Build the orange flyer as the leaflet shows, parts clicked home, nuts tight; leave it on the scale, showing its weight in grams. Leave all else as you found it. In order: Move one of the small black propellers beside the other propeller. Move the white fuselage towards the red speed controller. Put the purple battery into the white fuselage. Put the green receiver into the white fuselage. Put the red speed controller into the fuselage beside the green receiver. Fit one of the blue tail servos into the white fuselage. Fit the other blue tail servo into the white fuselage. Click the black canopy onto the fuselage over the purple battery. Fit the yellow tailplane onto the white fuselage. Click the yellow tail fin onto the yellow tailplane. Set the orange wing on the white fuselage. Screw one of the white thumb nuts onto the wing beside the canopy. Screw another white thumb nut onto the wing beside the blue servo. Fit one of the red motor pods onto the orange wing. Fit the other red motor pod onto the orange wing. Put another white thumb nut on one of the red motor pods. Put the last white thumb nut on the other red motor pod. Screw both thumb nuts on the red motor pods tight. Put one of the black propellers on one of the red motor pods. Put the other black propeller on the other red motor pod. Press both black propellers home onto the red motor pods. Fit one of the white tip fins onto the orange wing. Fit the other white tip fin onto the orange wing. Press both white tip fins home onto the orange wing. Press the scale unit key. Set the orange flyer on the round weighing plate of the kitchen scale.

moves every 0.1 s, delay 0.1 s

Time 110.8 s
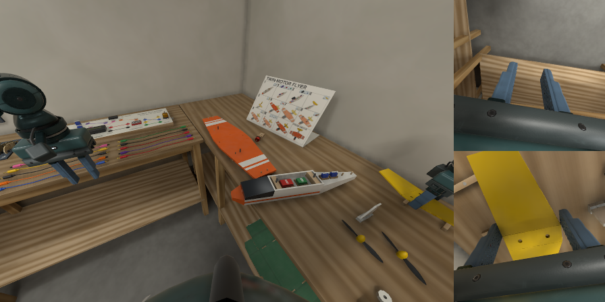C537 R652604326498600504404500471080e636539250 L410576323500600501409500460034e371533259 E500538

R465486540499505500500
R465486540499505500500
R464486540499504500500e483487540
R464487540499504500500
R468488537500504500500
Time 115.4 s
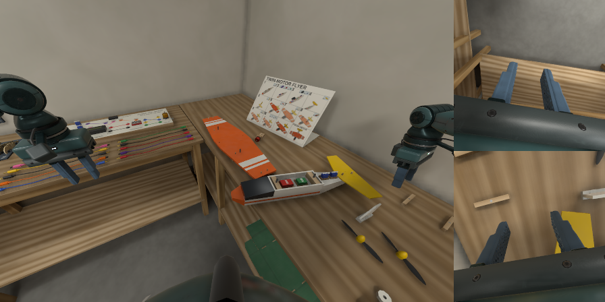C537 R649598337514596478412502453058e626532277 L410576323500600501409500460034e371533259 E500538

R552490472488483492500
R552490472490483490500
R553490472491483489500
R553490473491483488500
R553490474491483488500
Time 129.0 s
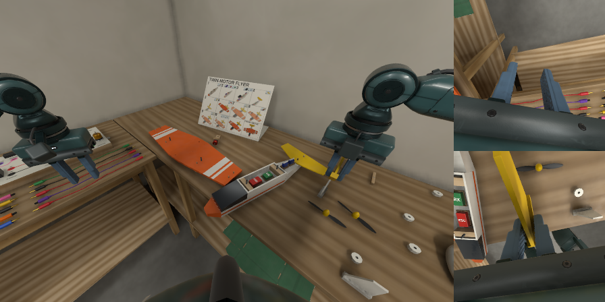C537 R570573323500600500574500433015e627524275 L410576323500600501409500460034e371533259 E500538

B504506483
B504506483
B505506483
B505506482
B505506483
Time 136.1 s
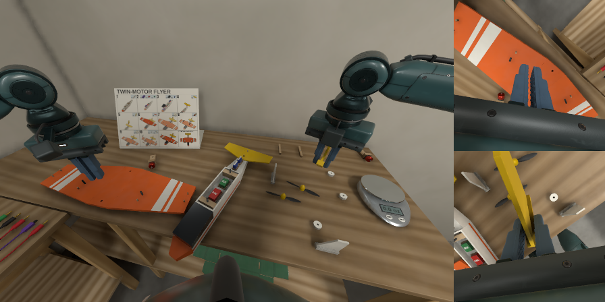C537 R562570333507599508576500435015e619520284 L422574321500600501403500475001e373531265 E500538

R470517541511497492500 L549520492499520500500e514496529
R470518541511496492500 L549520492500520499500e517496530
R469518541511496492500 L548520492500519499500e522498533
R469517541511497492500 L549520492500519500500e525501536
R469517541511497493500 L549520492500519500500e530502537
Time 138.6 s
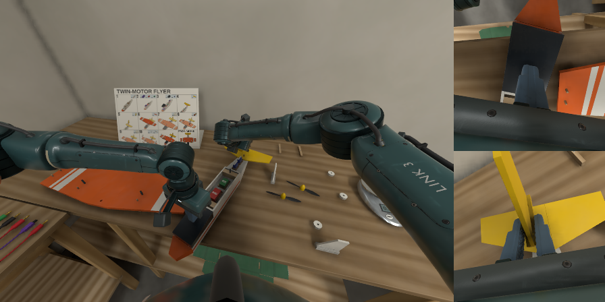C537 R521601390536569563586501450016e558534315 L478606312500600500413500550000e404538304 E500538

R502510499
R500508500
R500506500
R500505500
R500506500
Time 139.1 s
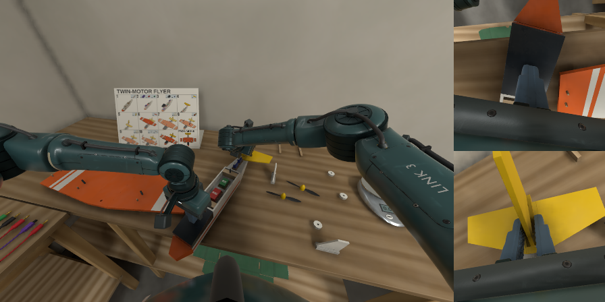C537 R523605389536569563586501450016e560536315 L478607312500600500413500550000e404538304 E500538

R499507500
R499506500
R499505499
hold
hold
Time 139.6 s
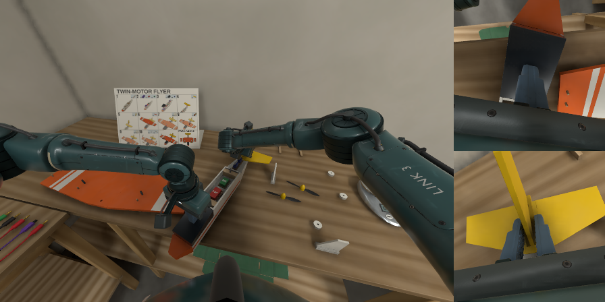C537 R523607390536569563586501450016e559538316 L478607312500600500413500550000e404538304 E500538

R500500500500500500500
hold
hold
hold
R500501500500500500505 L500502500
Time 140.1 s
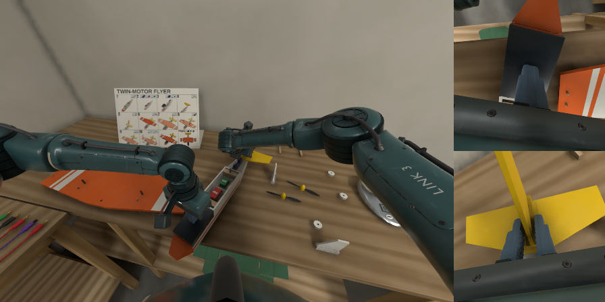C537 R523607390536569563586501450016e559537316 L478607312500600500413500550000e404538304 E500538

L500505500
R500499500 L500506500
R500497499499500500500 L500505500
R500497499 L500503500
hold
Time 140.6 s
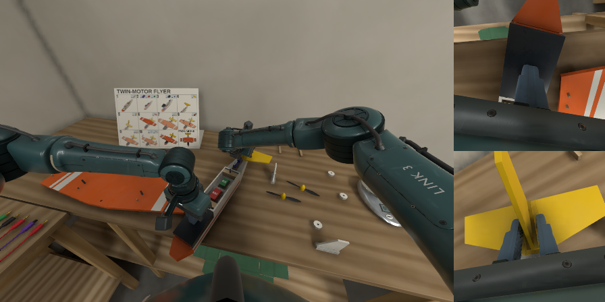C537 R523606389536569563586501450021e559537316 L478608312500600501414500550000e404539304 E500538

L500503500499500500500
R500500500500500500489
hold
hold
hold
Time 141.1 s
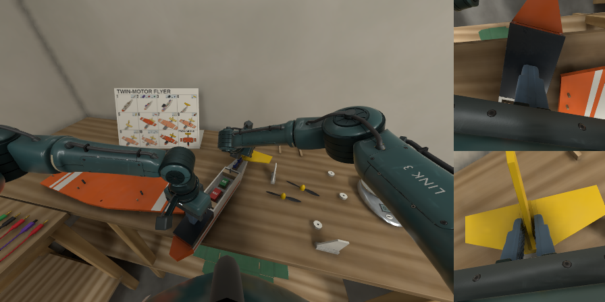C537 R523606389536569563586501450015e560537316 L478608312501600500414500550000e404539304 E500538

hold
R500500501500500500494
R500502501
R499505500
R500508500
R500511500
R500512500
hold
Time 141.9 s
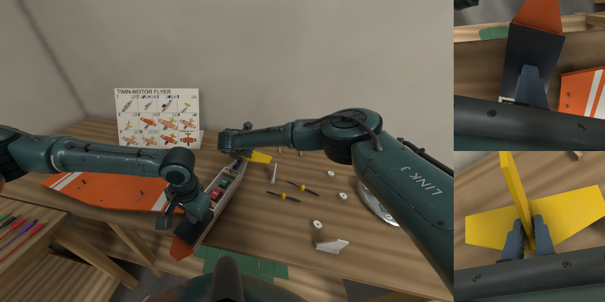C537 R522607390536568564586501450015e559538316 L478608312501600501413500550000e404539304 E500538

L499503500
hold
hold
R501506500
R500501499498500501515
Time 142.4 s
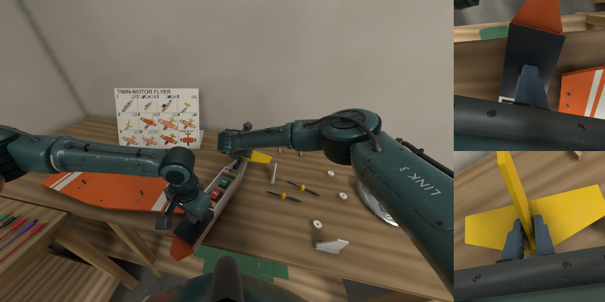C537 R522607390536568564586501450015e559538316 L478608312501600501414500550000e404539304 E500538

R497495493
R494489487499500500500 L499501500
R489486484 L499496501
R487487484 L500490503
R494482491 L500484501
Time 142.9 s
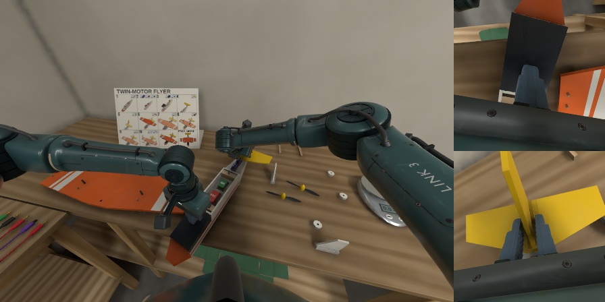C537 R520602385536568563587501450022e560535315 L477607312500600500413501550000e404539304 E500538

R502479495498500501500 L501480500
R511478487495498502500 L500483500
R520480476491495504500e539477493 L500486500
R528484467488493505500e551476488 L499483500
R531488463486493506500e556481483 L497479501500500500515
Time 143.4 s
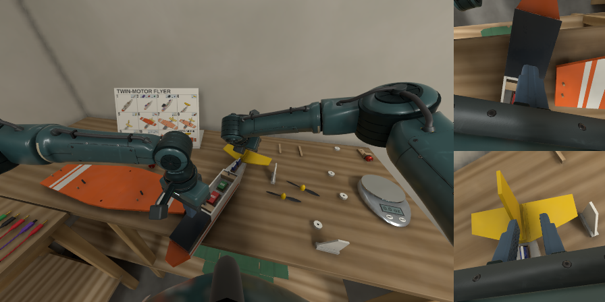C537 R525592377530575559589500454030e569527314 L478598312501600500413501550000e404535303 E500538

R532490460484493507500e555488480 L482484507500499500500
R533490460484492507500e554491476 L464492513500497501500
R532489460485492506500 L453499517500496500500
R532489459485492506500 L450503518500496500500
R532489459484492505500 L449506519500496501500
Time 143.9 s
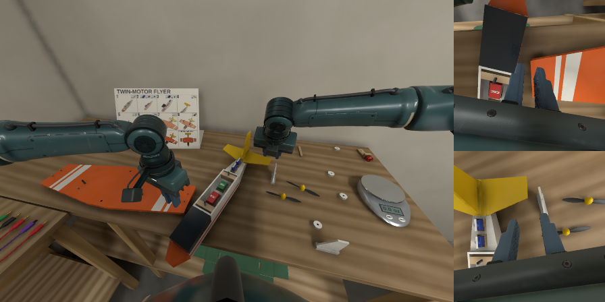C537 R542585357514590541594500467030e597520303 L463593317501600500412501547015e393533295 E500538

R533489459484492504500 L449506519500496501500
R533489459483492503500 L449506519500496501500e478502472
R533488459483492503500 L449505519500495500500
R532488461484493503500e527502468 L450505519500495500500
R530489463486493503500 L449505519500496501500
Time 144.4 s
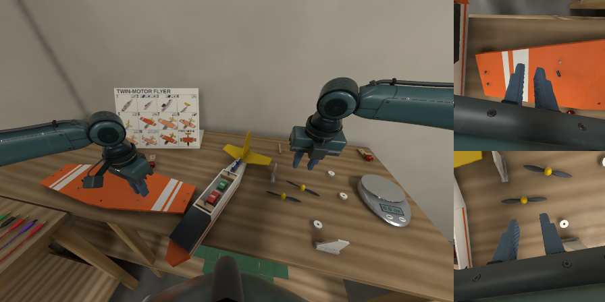C537 R559578336503599516598500481030e617521286 L436596327501600499408501539015e380535280 E500538

R525491469488494502500 L449506519501496501500
R520492476490495502500 L449505519501496501500
R513495485493497501500 L449505519500496501500
R508497491496498500500 L449505518500496500500
R504499496498499500500 L449506518500496500500e498499495
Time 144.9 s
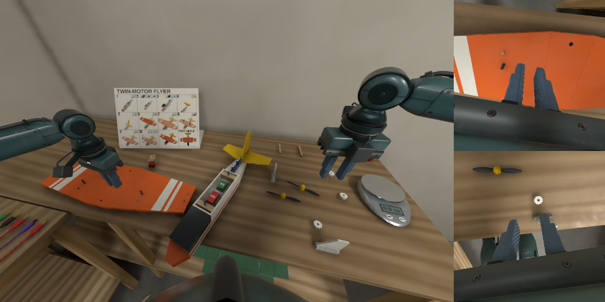C537 R569574324499600500599501489030e626523275 L409598337500600499406500533015e375537271 E500538

L449506519500496501500
L450505520501496501500
L450506519500495501500
L450505519500495501500
L451505518500496501500
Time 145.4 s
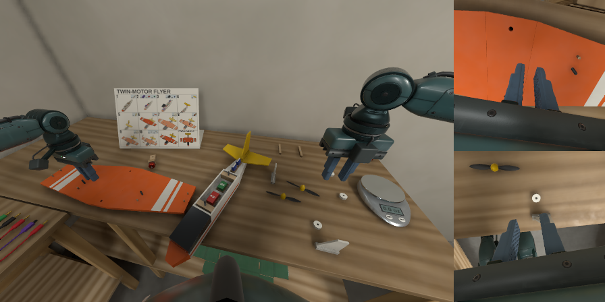C537 R570574323499600499600501490030e626523274 L383602346500600499403500525015e375538272 E500538

L455506517501497501500
L462507514501497500500
L477510509
L491513505500499501500
L499509502
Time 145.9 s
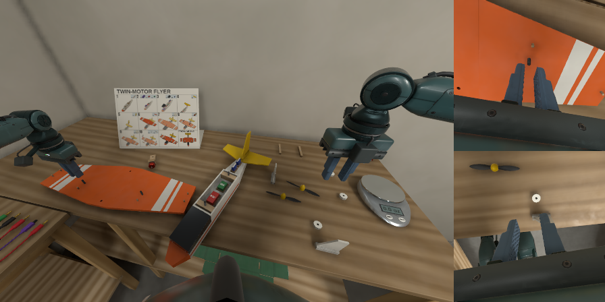C537 R570574323499600499599500490030e626523274 L364606352500600499402501520015e380541280 E500538

hold
hold
L500500500
L500501500
L501507499501500499500e498498499
L502514498
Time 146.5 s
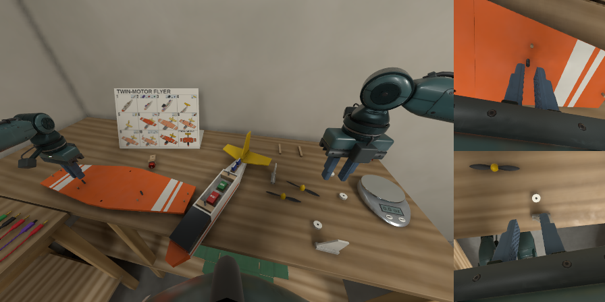C537 R570574323499600499600500490030e626523274 L364607353499600499402499520015e380542281 E500538

L501517499501501500500
L501517500
L501515500
L500511500
L500506500
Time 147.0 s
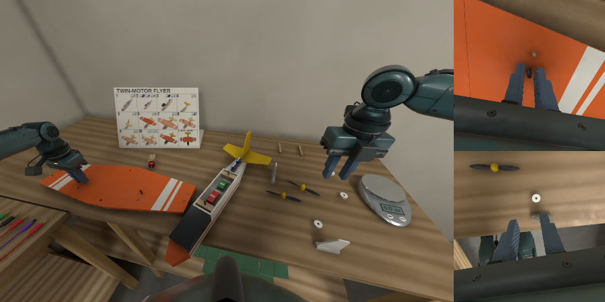C537 R570574323499600499600500490030e626523274 L364614352500600500402500521015e380543281 E500538

hold
hold
L500501500500500500492
hold
hold
hold
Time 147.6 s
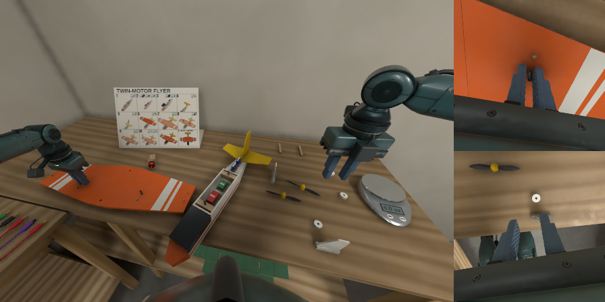C537 R570574323499600499600500490030e626523274 L364616352500600500402500521008e381544281 E500538

hold
hold
R490500501501496500500 L500491500
R479501503502491500500e493494512 L500480500
R466502505504484501500e487490519 L502467500
R457503506506479501500e481488524 L506460500
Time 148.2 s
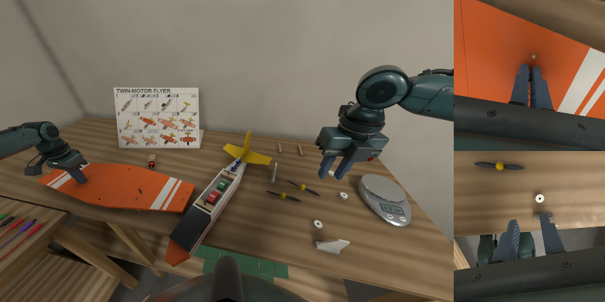C537 R566574323499600500600501496030e625522276 L365612352500600500402500521005e380542280 E500538

R450503507507476501500 L514459500
R446502508507475501500 L524464501500501499500
R444502508507474502500 L534474501500503499500
R444503508507474503500e469495528 L541484500500505500500
R444503508507474504500e468497526 L544493500499505500500
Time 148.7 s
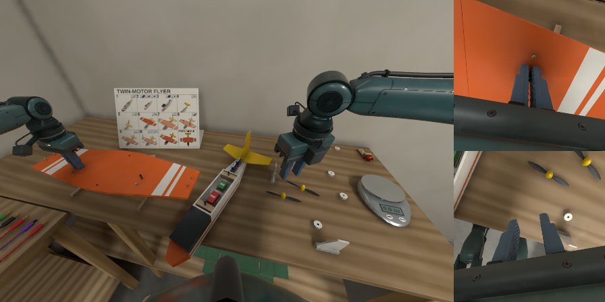C537 R540576327495599510593501538030e611518291 L374594352500600501403500523005e378536277 E500538

R444503508506474505500e468500524 L546498500499504499500
R444502507505474506500e469503522 L546500501500504499500
R447502506505476506500e469505520 L546500501500504499500
R455501505505480505500e473505516 L546499500500504500500
R464501505504484504500e478505512 L546500500500504500500
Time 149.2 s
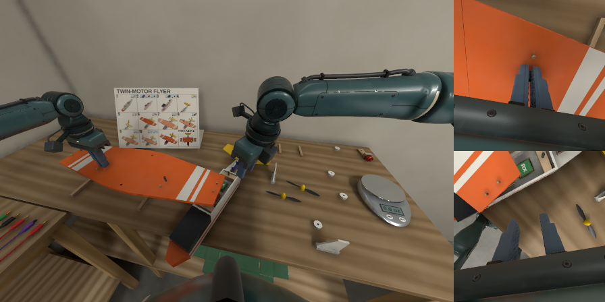C537 R511577330480597515566501575030e594518304 L397592353500600500405500530005e380535280 E500538

R476501503503489503500 L546500500500504499500
R486501502501493502500 L546500501499504499500
R493500501 L546500500499505499500
R498500500500499500500 L546500500500505500500
R500500500 L545500500500504500500e517495518
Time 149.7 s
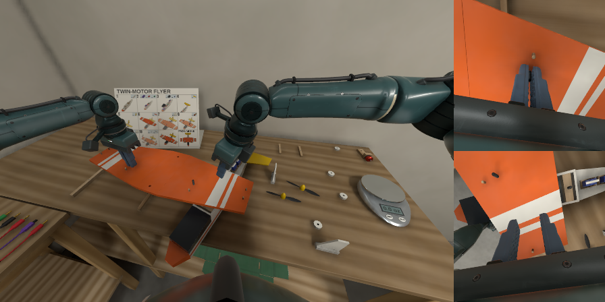C537 R499577332473595515551501586030e587520308 L421592353500600500407500538005e386534287 E500538

L546500501500504499500
L546499501500504499500
L546500500500504499500
L546500500500504500500
L545500500500504500500
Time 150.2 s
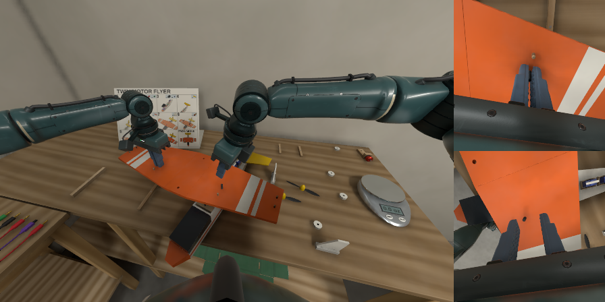C537 R499577332474595515551500586030e587520308 L445592353500600500410500544005e396533297 E500538

L543500501500504500500e526497517
L538502501500504499500e526497516
L525507500
L511512499
L502510500
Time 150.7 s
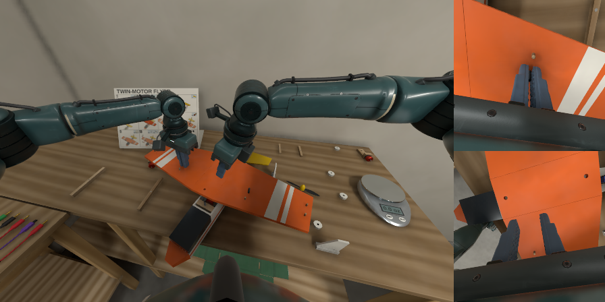C537 R499577332474595515551500586030e586520308 L465594354500600500413500550005e408533305 E500538

hold
hold
hold
L499503497500501500500
L498507494500502499500
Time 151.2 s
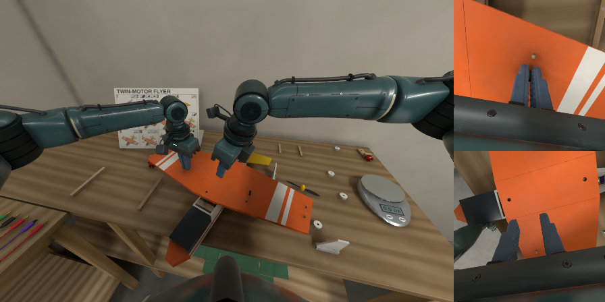C537 R499577332474595515551500586030e587520308 L466596354500600500413500550005e408534306 E500538

L498509492501502499500
L498508493
L500505496
hold
L500501500500501500500
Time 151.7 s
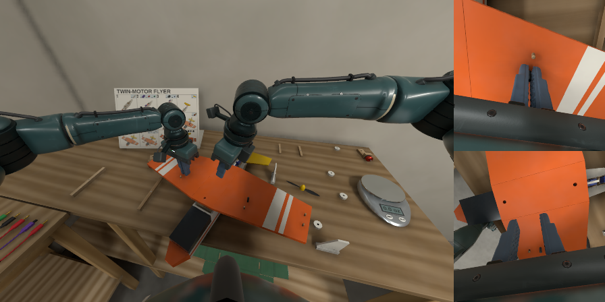C537 R499577332474595515551500586030e587520308 L465600351501600501415500552005e406536304 E500538

hold
hold
L500497499
L500494499
L500494497
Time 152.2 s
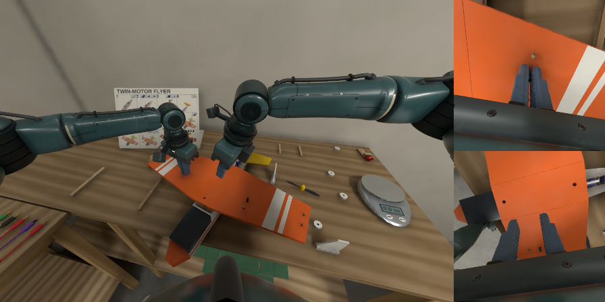C537 R499577332474595515551500586030e587520308 L465599350501600501415500553005e406536304 E500538

L501497496
L501499497500501501500
hold
L500500500500500500500
hold
